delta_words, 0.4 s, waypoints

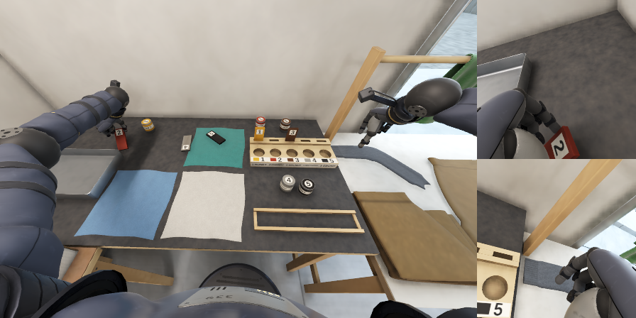R 412 359 399, -1 100 0, 43 0 90, 38, tips 15 10 124, 15 83 126, 6 44 74, -10 40 66, -22 39 60. L -548 470 562, -8 96 28, 95 0 30, 23, tips 15 -19 124, 15 -70 125, 6 -43 69, -10 -41 60, -22 -40 55. Base. Head 5 50. Camera 1392, 0 77 64, 100 0 0

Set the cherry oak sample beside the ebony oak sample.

R close 1t500500500m500500500r500500500l500500500 L right 10 up 48 near 33 tipaway 0 close 15t500495499i500505499m500500500r500500500l500500500 E501500
